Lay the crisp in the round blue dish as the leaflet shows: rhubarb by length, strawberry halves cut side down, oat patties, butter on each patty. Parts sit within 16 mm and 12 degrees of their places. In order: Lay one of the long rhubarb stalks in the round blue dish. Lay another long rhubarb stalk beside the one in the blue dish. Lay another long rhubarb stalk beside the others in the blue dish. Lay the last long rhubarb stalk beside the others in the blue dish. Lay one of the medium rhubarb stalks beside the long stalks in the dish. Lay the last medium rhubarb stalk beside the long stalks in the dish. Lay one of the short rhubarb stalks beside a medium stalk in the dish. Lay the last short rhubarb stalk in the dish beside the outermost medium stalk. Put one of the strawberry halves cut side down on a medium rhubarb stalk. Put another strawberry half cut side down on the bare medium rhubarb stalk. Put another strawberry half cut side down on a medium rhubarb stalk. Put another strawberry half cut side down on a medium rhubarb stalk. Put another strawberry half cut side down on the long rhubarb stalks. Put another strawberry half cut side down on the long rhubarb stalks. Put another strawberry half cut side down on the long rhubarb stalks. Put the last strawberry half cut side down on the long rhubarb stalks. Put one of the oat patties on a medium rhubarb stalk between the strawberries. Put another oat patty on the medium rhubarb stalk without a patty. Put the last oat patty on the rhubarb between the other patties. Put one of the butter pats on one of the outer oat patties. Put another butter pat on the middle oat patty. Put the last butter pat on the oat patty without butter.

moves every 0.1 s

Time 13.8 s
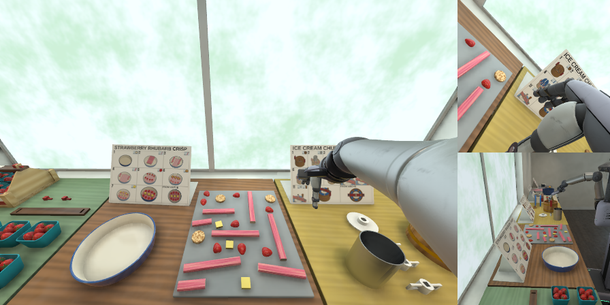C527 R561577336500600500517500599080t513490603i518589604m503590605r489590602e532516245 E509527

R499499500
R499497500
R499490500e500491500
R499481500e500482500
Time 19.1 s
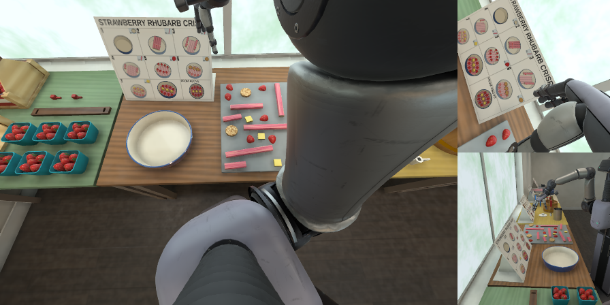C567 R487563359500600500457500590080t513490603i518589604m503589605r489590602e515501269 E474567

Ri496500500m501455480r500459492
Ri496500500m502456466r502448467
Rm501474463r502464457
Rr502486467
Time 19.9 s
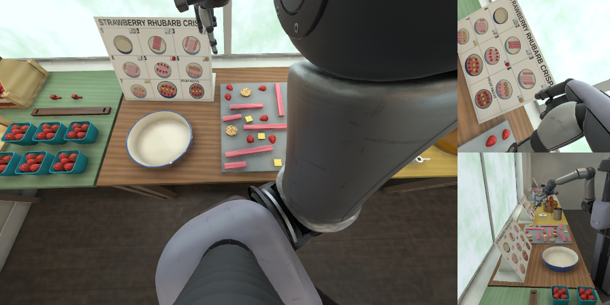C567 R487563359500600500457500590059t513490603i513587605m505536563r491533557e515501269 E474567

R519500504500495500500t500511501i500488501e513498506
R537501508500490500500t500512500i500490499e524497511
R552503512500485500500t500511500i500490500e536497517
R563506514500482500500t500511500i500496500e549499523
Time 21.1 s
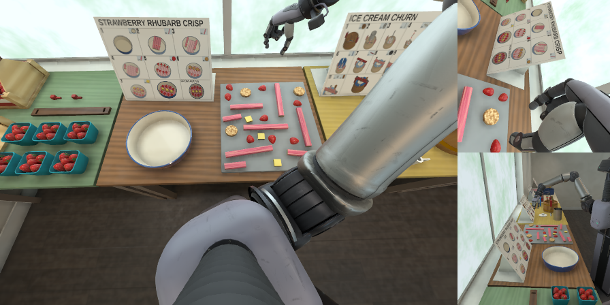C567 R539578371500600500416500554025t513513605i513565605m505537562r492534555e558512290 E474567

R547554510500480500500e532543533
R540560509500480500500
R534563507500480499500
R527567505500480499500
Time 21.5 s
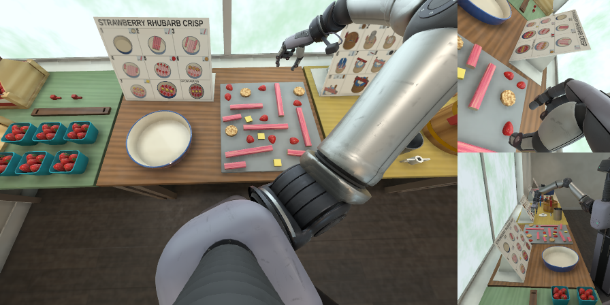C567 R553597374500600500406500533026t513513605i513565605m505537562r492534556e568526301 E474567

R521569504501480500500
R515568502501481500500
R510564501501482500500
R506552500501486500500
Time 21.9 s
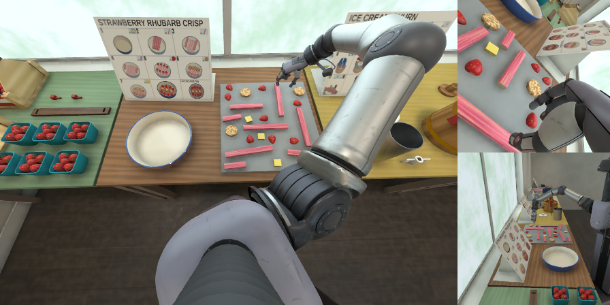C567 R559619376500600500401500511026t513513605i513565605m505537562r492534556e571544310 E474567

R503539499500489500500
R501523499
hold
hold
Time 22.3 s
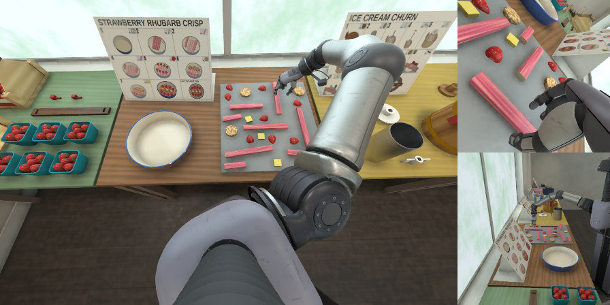C567 R560630375500600499400500502026t513513605i513565605m505537562r492534556e569552314 E474567

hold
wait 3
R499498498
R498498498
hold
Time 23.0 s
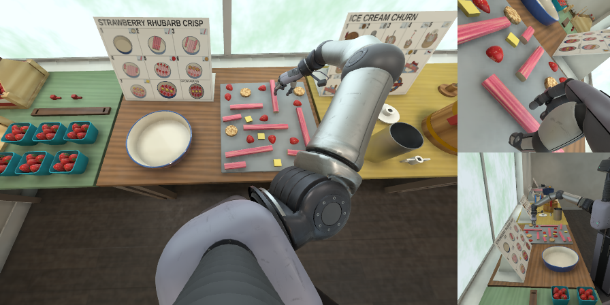C567 R560630375500600500400500502026t513513605i513565605m505537562r492534556e570552314 E474567

hold
hold
R497498502503500500500
R493498505506500499500
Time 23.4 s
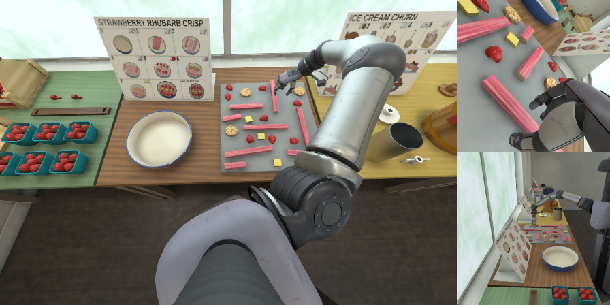C567 R560629376500600501400500502026t513513605i513565605m505537562r492534556e570552314 E474567

R489499509510500499500
R486499512513500499500
R486499511513499500500
R489500509510499500500
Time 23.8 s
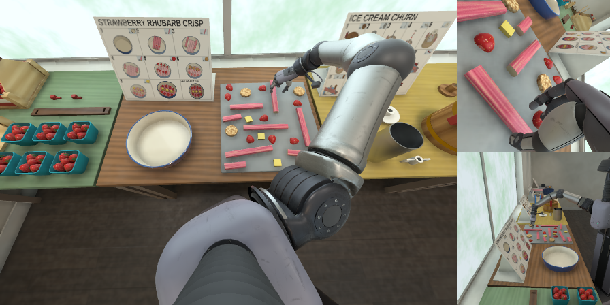C567 R556629380501599514400500501026t513513605i513565605m505537562r492534556e571550313 E474567

hold
R497499502503500500500
hold
hold
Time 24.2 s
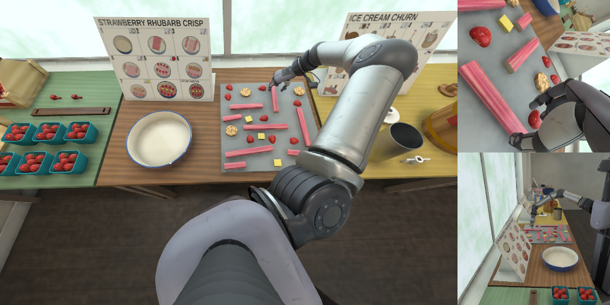C567 R555629381500598518400500501026t513513605i513565605m505537562r492534556e571549312 E474567

hold
hold
R499500499e505504498
Re512509494
Re517514492
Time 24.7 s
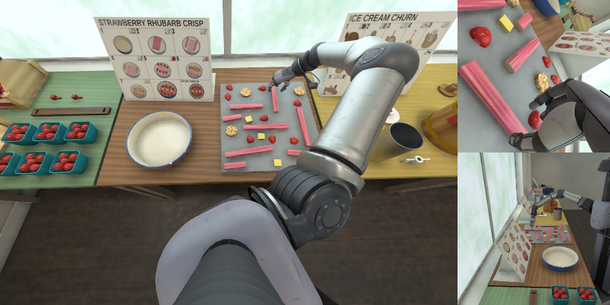C567 R555630381500598518400500501026t513513605i513566605m505537562r492534556e573550312 E474567

Re519518491
Re518519491
Re517520491
Re515520491
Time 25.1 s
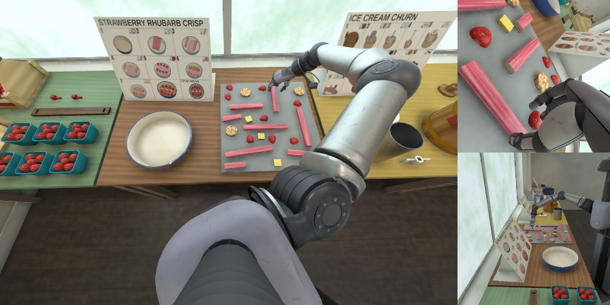C567 R554630381500598518400500501026t513513605i513566605m505537562r492534556e578556309 E474567

R500498499e513520493
Re511519493
Re509518495
Re507516496
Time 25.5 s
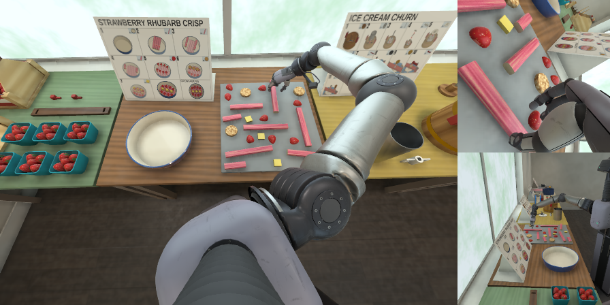C567 R554630381500598518400500501026t513513605i513566605m505537562r492534556e582562306 E474567

hold
hold
hold
R499499500
hold
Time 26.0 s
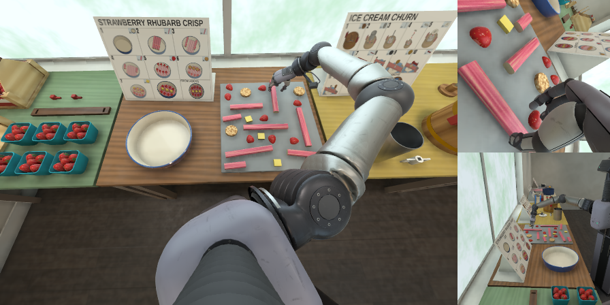C567 R555629381501598518400500501026t513513605i513566605m505537562r492534556e583564306 E474567

Re503510497
hold
hold
hold
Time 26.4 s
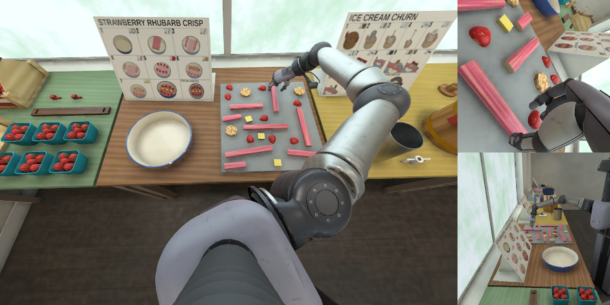C567 R555630381500598518400500501026t513513605i513566605m505537562r492534556e584567305 E474567

hold
hold
R499500499
R499508499
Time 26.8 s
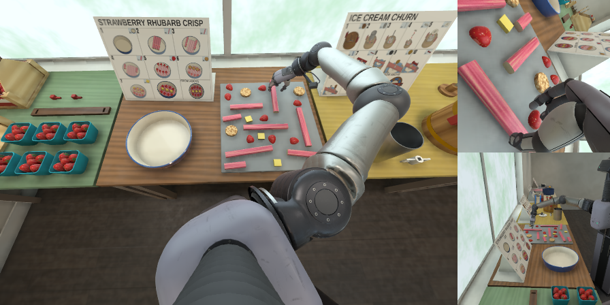C567 R555630381500598518400500501026t513513605i513566605m505537562r492534556e584567305 E474567

R498517498
R498520498
R499518499
R499511499
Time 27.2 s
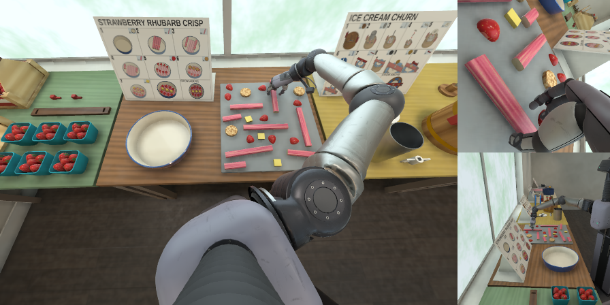C567 R554636381500598518400500501026t513513605i513566605m505537562r492534556e583568306 E474567

hold
hold
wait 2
Rt500506500i500495500
hold
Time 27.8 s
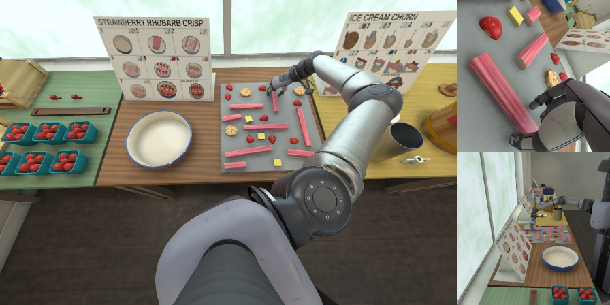C567 R554637381500598518400500501024t513514605i513565605m505537562r492534556e582569306 E474567

Ri500495500
Rt500505500i500495500
Rt500505500i500495500
Rt500505500i500495500
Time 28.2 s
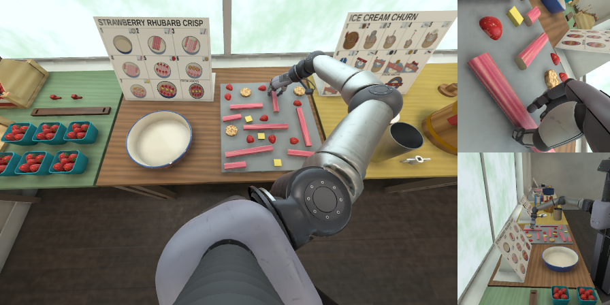C567 R554637381500598518400500501014t513520605i513558605m505536562r492534556e582569306 E474567

Rt500505500i500495500
Rt500500499i500494500
Rt500504499i500496499r500500499
Rt500509498i501492498m500500498r500500498
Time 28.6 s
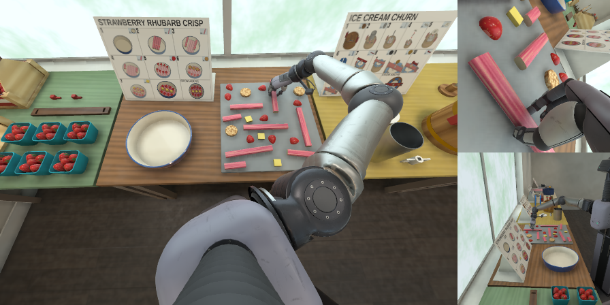C567 R554637381500598518400500501012t513521605i513555606m505536562r492534556e583569306 E474567

Rt501514496i502490496m500500497r500500497
Rt501512497
R499497499t501513497i502488497m500500497r500500498
R499493499i501488497r500500498
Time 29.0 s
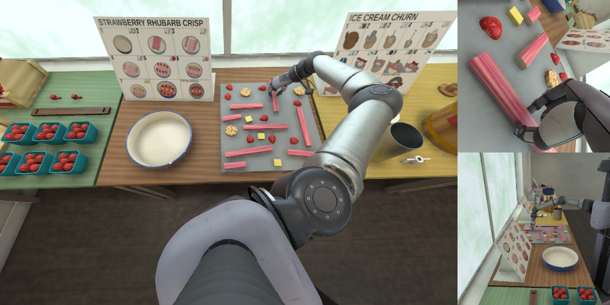C567 R554637381500598518400500501009t513524604i513555605m505537559r492534553e582569306 E474567

R500487499m500500497r500500498
R500482500
R493476497m500500497r500500498
R481471491
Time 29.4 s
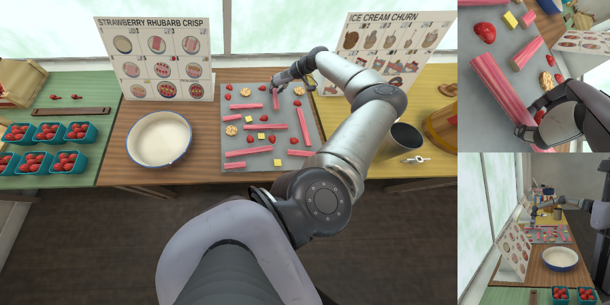C567 R554632381501598518400500501009t513524605i513555606m505537556r492534551e584567305 E474567

R466471483
R452476476m500501498r500501498
R442483471
R436489469
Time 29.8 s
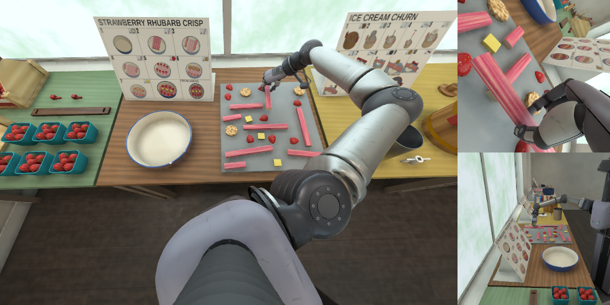C567 R541624375501598518400501501010t513524605i513555606m505538553r492535548e587566301 E474567

R435493468500499500500
R434496468r500501499
R434497468
R434498467500499501500
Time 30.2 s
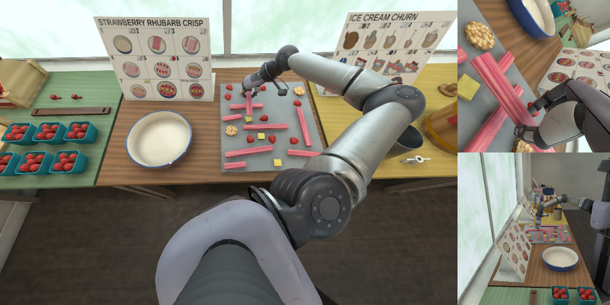C567 R520623365501598518400501501010t513524605i512555606m505538553r492535547e586564302 E474567

R434499467e484493516
R434499467e478492520
R434499468e474489522
R435499467e468486524
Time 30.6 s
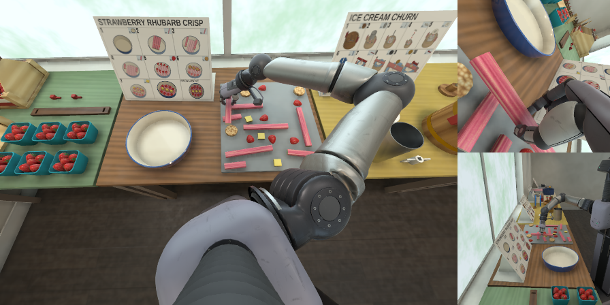C567 R498622355501598518400501500010t513524605i512555606m505538553r492536547e580561309 E474567

R435499467500499500500e463484525
R435499467
R434499467
R434499467500499501500
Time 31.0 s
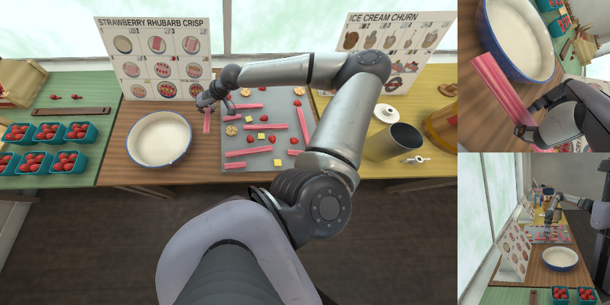C567 R477623345501598518400501499010t513524605i512555606m505538553r492536547e566555317 E474567

R434499468e443485519
R435499468e441490516
R435500468
R435499467
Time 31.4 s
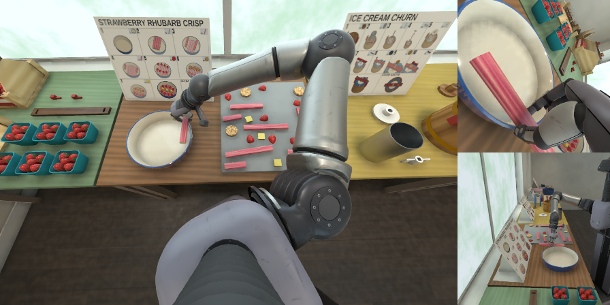C567 R456623335500598518400501499010t513524605i512555606m505538553r492536547e547551323 E474567

R436499467
R439499469500499500500e440500500
R447499473e448502497
R460499479e462505497
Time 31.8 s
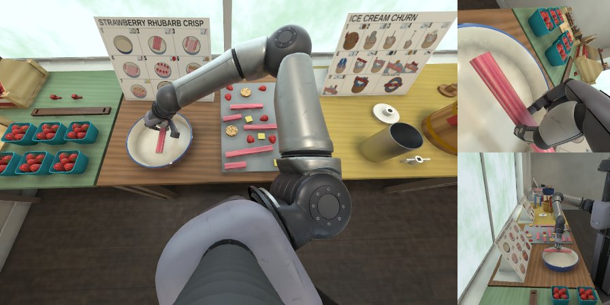C567 R436623326501598518400501498010t513524605i512555606m505538553r492536547e528550324 E474567

R474499486e475503497
hold
R494499497
hold
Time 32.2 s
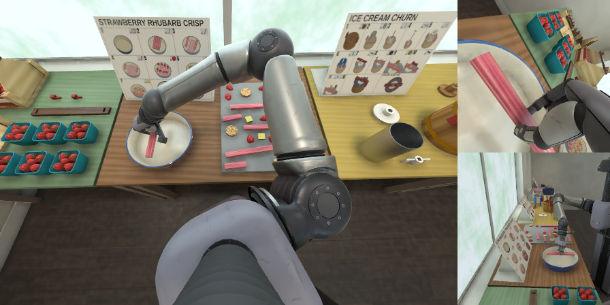C567 R430623322500598518400501498010t513524605i512555606m505538553r492536547e521550323 E474567

hold
hold
R501511500500499501500
R501523500500499502500
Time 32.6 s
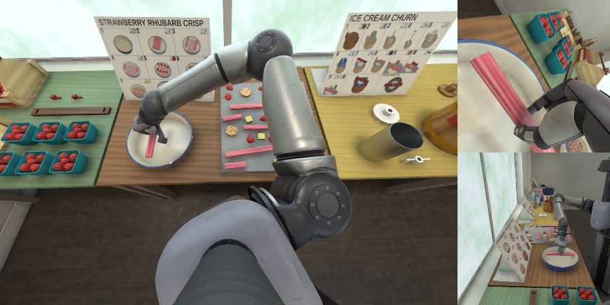C567 R429624322500598518400500497010t513524605i512555606m505538553r492536547e521551323 E474567

R502533500500499502500
R501535500500499502500
R501530499
R500522499
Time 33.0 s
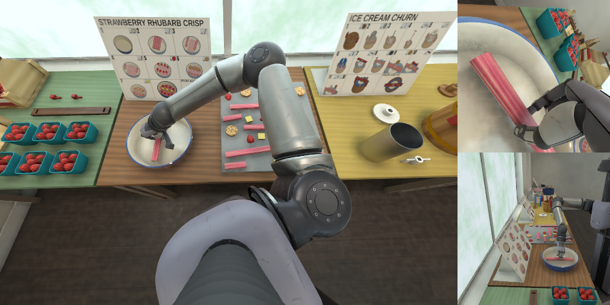C567 R430635323498598517400498496010t513524605i512555606m505538553r492536547e520557324 E474567

R501515499
R500509499t500512497i502487496r500501500
hold
hold
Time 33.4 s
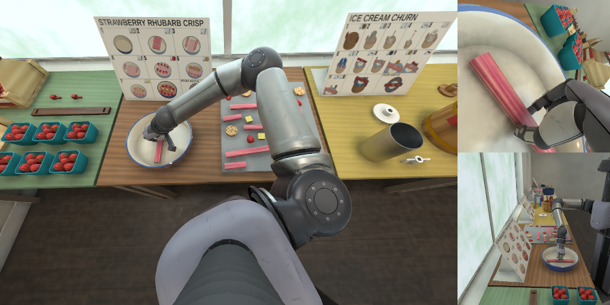C567 R430638323497598518400498496010t512523605i513555605m505538553r492536547e519560324 E474567

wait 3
R500500499
hold
hold
R500499499t501509498i502491498
R500498499t500503499i500497499
R500494499t500499500i500501500
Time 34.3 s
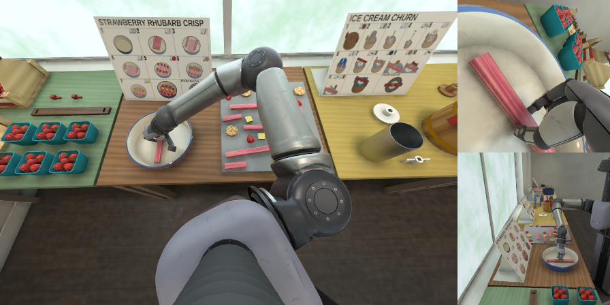C567 R430638322497598518400498496011t512523605i513556606m505538553r492537547e519560324 E474567

R500490499t500498500i500502500
R500484499t500497500i500503500
R502479499t500496500i500504500e508489500
R514473501t500496500i500504500m500499504r500498503
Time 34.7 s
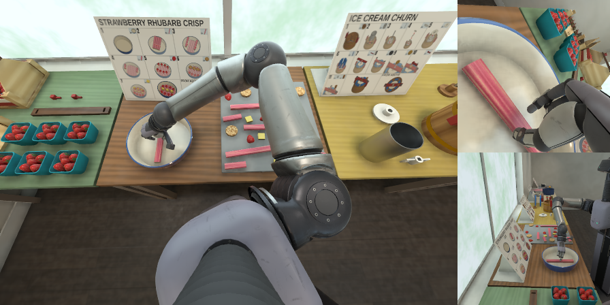C567 R430633322497598518400498496017t512519605i512560606m505538553r492536547e520557324 E474567

R528470503m500499506r500498505
R546473505m500499506r500498506
R560480506m500500505r500499505
R569487506t501500500m500499503e570490494
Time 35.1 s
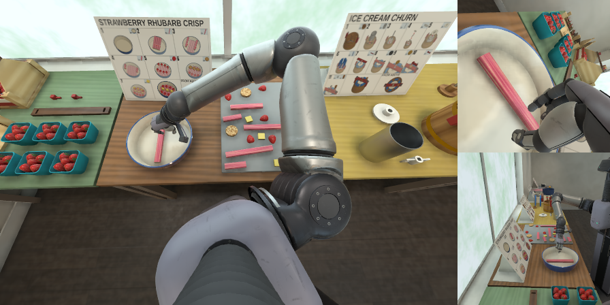C567 R445625325497598518400498497019t512517605i513561606m505536560r492534554e534551324 E474567

R572492506499500499500m500500502r500500502e574496489
R573496506498500499500
R573498507m500501501
R573499507498500499500
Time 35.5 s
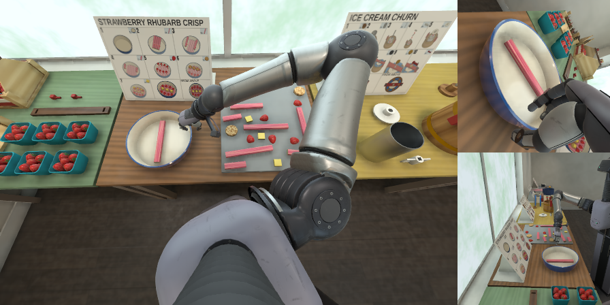C567 R469623327497599517400498497019t513517605i513562606m505536562r492534555e558550319 E474567

R573499507498500499500
R573500507497500499500
R573500506
R572500506497499499500
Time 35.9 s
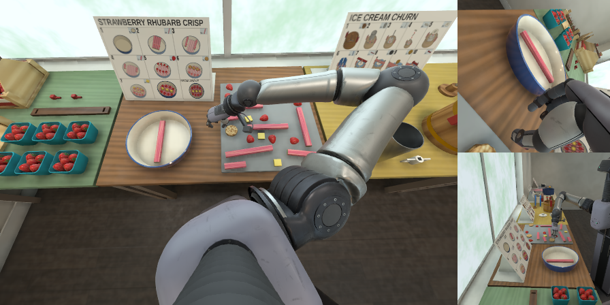C567 R493623330498599515400498497019t513517605i513562606m505537562r492534555e582557306 E474567

R572500506497499499500
R572501506497499499500e541554438
R573501506497499499500e529553439
R574501507497500499500e520544443
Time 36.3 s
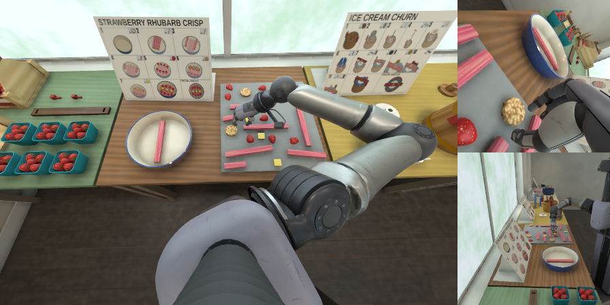C567 R516623332498599512400498496019t513517605i513562606m505537562r492534555e597575286 E474567

R575501508497500499500e512536451
R575501508496500499500e507527460
R575501508496500499500e504520467
R575501508496500498500e502514476
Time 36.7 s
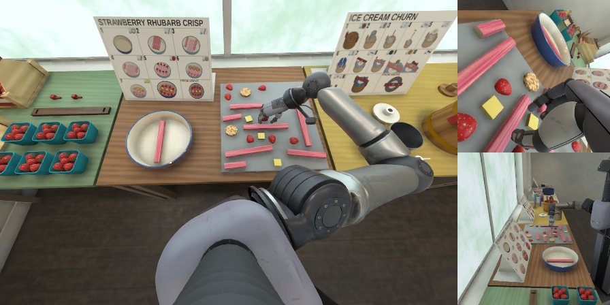C567 R540623335498600508400498497019t513517605i513562606m505537562r492534555e600585272 E474567

R575501508496500498500e501509483
R575503509496500498500
R574505509496500499500
R570508508496500499500
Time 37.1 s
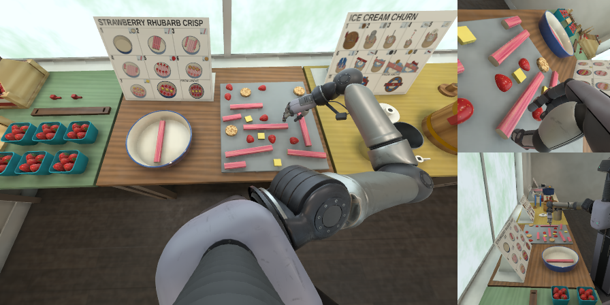C567 R564624337498600504400498497019t513517605i513562606m505537562r492534555e600587267 E474567

R564512507496500498500
R549515505
R533516504498500498500
R518512502
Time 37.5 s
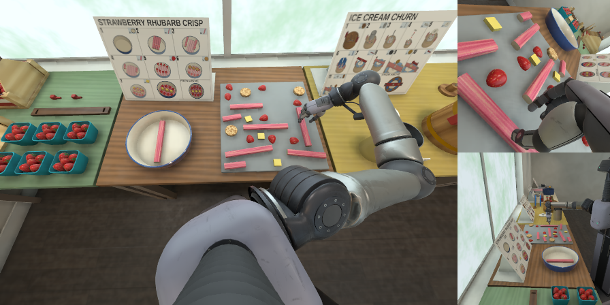C567 R580629339499600501400499496019t513517605i513562606m505537562r492534555e600586268 E474567

R508506501499500499500
R502502500
hold
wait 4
R499499501
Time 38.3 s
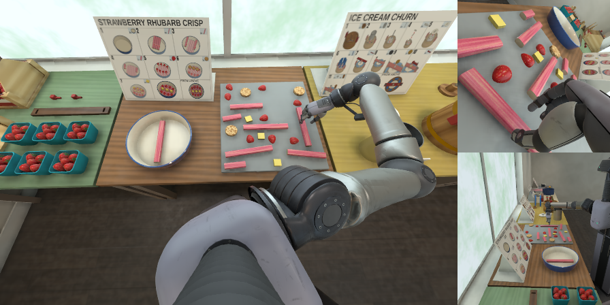C567 R581630339500600500400500497019t513517605i513562606m505537562r492534555e600585269 E474567

hold
hold
hold
hold
R498507499t500496500i500504500
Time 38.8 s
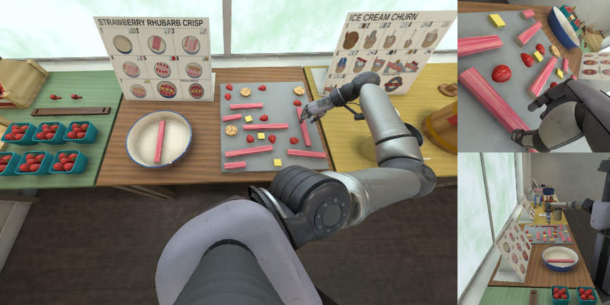C567 R581630339500600500400500497019t513517605i513562606m505537562r492534555e600585269 E474567

R497514499
R497518499t500496500e498506500
R498515499
R499510500
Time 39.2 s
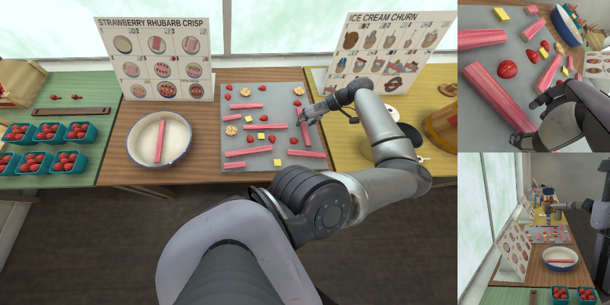C567 R581636339500600500400500496025t513513605i513565606m505537562r492534555e600587269 E474567

hold
hold
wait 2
Rt500506500i500494500
hold
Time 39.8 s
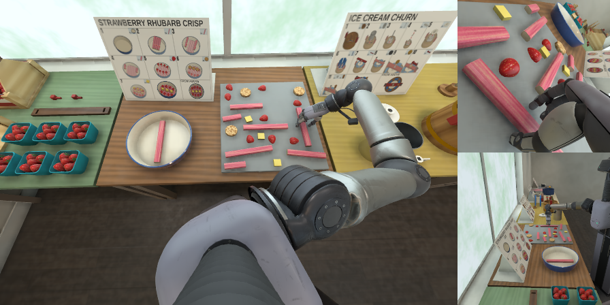C567 R581637339500600500400500497024t513514605i513564606m505537562r492534555e600587269 E474567

Rt500506500i500494500
Rt500505500i500494500
Rt500505500i500494500
Rt500505500i500493500
